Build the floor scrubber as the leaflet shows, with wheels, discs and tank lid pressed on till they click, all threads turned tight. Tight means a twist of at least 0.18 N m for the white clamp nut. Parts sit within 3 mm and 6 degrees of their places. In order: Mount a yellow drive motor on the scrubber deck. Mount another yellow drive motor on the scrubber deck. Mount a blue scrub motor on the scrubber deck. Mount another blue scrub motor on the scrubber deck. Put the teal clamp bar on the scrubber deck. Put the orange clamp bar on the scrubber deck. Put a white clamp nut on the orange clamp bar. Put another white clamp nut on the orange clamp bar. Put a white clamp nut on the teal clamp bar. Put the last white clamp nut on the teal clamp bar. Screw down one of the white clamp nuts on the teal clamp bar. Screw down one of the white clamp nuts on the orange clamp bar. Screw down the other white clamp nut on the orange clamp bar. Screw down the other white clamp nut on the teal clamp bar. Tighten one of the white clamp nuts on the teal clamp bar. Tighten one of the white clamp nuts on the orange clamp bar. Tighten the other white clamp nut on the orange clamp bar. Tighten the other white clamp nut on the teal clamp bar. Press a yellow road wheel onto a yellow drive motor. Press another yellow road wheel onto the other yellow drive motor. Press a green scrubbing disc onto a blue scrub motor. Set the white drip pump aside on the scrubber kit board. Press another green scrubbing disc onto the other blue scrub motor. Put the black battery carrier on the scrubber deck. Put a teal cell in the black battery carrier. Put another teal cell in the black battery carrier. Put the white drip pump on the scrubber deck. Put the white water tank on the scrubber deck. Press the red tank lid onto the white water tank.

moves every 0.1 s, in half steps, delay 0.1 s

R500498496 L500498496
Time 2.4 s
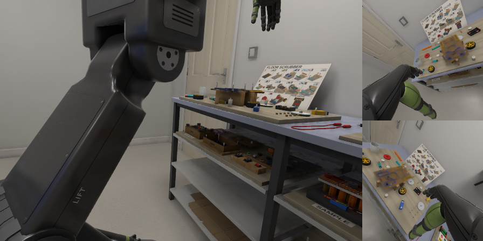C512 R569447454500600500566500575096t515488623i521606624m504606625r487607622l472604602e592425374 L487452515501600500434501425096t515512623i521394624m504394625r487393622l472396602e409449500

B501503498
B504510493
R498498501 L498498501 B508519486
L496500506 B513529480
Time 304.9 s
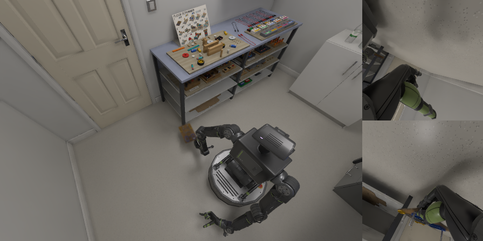C556 R524888436459495591498600505000t514536625i521549625m503551625r488550622l473549609e530795410 L522880245401490488516440421069t515512623i515399625m506456574r490459566l478461559e617810259

Rm502494497 B568500500
B569500500
B567500500
Rm502492496r501492496 B564500500
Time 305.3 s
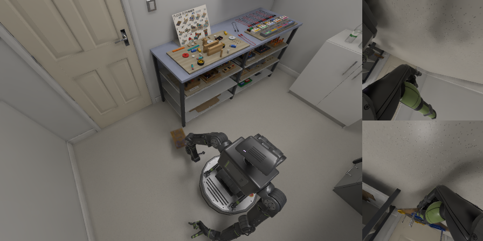C556 R500888419459495591498600505000t514536625i521549625m503551625r488550622l473549609e506795394 L497880228401490488516440421069t515512623i515399625m506456574r490459566l478461559e593810242

B559500500
B553500500
Rm501491495r502491496 B547500500
B540500500
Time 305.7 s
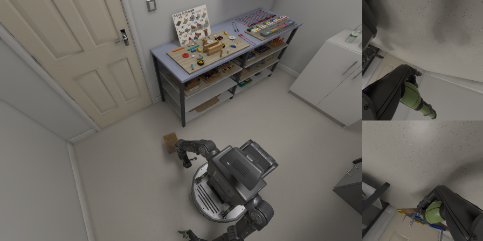C556 R479888405459495591498600505000t514536625i521549625m504551625r487550622l473549609e484795379 L477880214401490488516440421069t515512623i515399625m506456574r490459566l478461559e571810228

B531500500
B521500500
B511500500
B504500499
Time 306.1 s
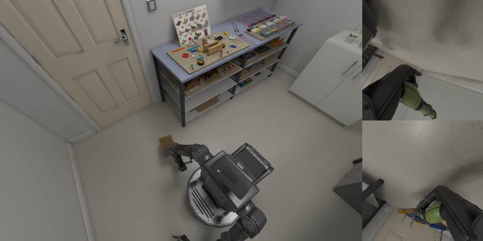C556 R469888398459495591498600505000t514536625i521549625m506551625r487550622l473549609e472795371 L467880207401490488516440421069t515512623i515399625m506456574r490459566l478461559e559810220

B504500496
Rt507552464r502490495 B510500490
B517500485
B523499480
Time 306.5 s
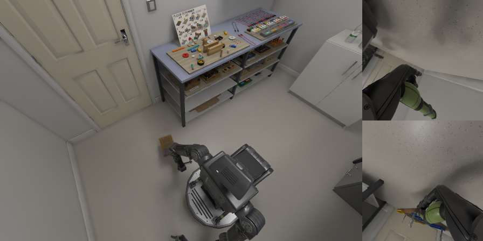C556 R469888398461495592498600505000t514536625i521549625m506551625r487550622l473549609e471795371 L463880208401489490514440421069t515512623i515399625m506456574r490459566l478461559e556810218

B528499475
B533499469
B538499465
B543499461
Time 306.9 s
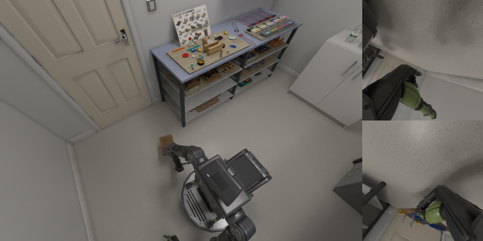C556 R466888398468495595498600505000t514536625i521549625m506551625r487550622l473549609e467795371 L445880209401489498508440420069t515512623i515399625m506456574r490459566l478461559e540810212

B547498457
B552498452
B556497449
B559497446
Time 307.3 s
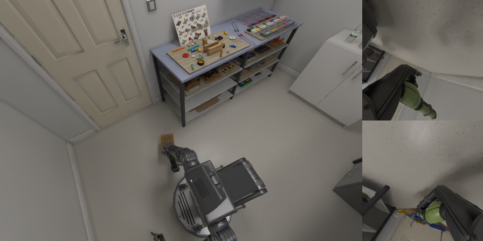C556 R462888399481495598499600505000t514536625i521549625m506551625r487550622l473549609e459795371 L415880214401489511497440420069t515512623i515399625m506456574r490459566l478461559e512810205

B562497443
B565496440
B568496437
B570496435
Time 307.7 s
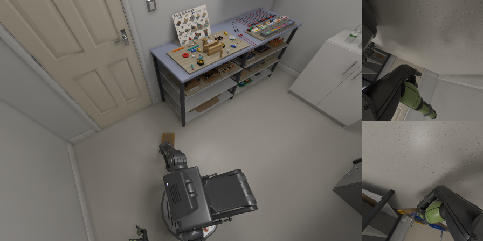C556 R457888401499495600500600505000t514536625i521550625m506551625r487550622l473549609e450795374 L378880227405489529483440422069t515512623i515399625m506456574r490459566l478461559e473810201

B571496434
B573495433
B574495432
B574495431
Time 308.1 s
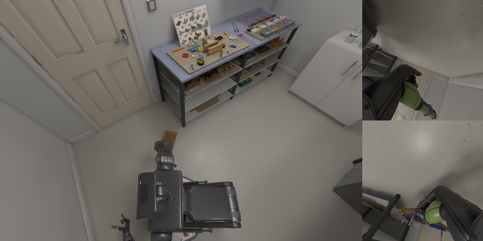C556 R452888404519495598501600505000t514536625i521550625m506551625r487550622l473549609e440795379 L340880249412489547468440427069t515512623i515399625m506456574r490459566l478461559e428810205

B574495432
B574495432
B572496434
Rt508552464 B571496434
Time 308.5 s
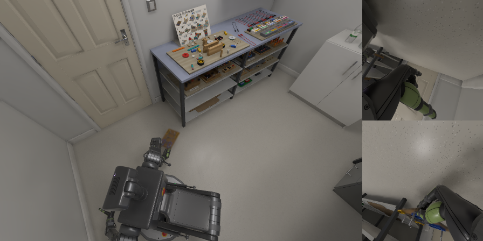C556 R447888408539495592502600505000t514536625i521550625m506551625r487550622l473549609e430795386 L306880280424490564453440435069t515512623i515399625m506456574r490459566l478461559e383810218

B569496436
B567496438
B564496441
B562497443
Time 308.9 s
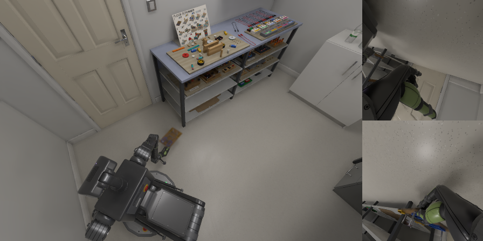C556 R444888412556495583503600505000t515536625i521550625m506551625r487550622l473549609e423795395 L281880314438489578442440445069t515512623i515399625m506456574r490459566l478461559e344810239

B558497447
B555498449
B550498453
B546498457
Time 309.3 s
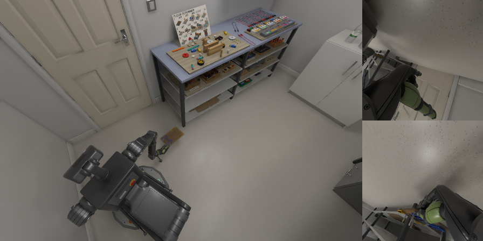C556 R442888417568495573503600504000t515536625i521550625m506551625r487550622l473549609e418795403 L265880345451490586434440455069t515512623i515399625m506456574r490459566l478461559e314810262

B542498462
B537499467
B532499471
B526500476
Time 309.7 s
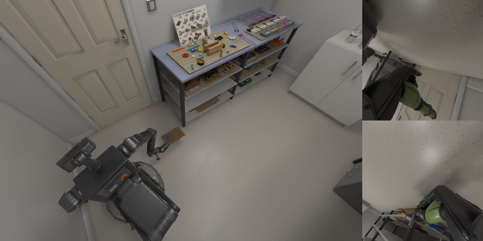C556 R441888420576495565504600504000t515536625i521550625m506551625r487550622l473549609e416795409 L257880369461490591429440463069t515512623i515399625m506456574r490459566l478461559e296810282

B520500481
B515500486
B510500491
hold
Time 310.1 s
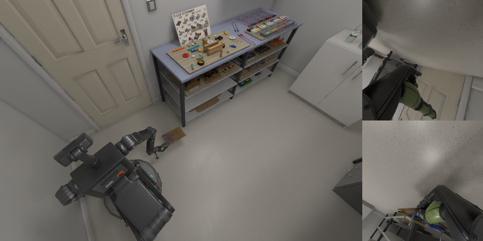C556 R440888421579495561504600503000t515536625i521550625m506551625r487550622l473549609e415795412 L254880380466490593427440467069t515512623i515399625m506456574r490459566l478461559e287810293

Rt509552463
hold
hold
hold
